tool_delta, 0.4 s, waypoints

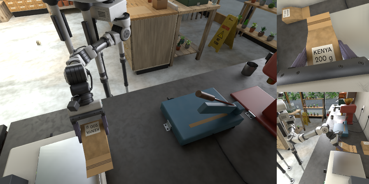R -171 481 238, 21 76 -61, -95 1 -32, 83. Camera 1531, -1 73 68, 100 2 0

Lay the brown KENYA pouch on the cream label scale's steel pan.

R504591518499501499498
